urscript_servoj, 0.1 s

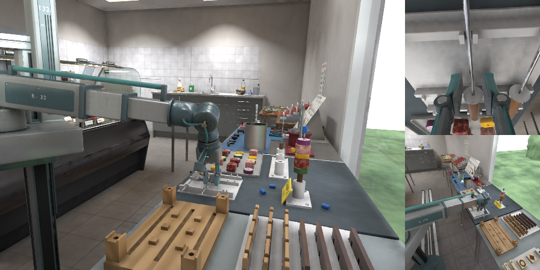R joints -39 85 101 101 20 -82 -83, 522 485 848, -17 30 -94, -87 -50 0, 24. Torso joints 632. Base. Camera 1110 -117 1167, -71 67 -20, 68 73 3
servoj([-0.6841, 1.4797, 0.101, 0.101, 0.3530, -1.4291, -1.4488])
rq_move(191)
set_torso([0.632])
set_base([0.000, 0.000, 0.0000])

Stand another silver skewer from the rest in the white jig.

rq_move(255)
set_base([0.000, 0.000, -0.0001])
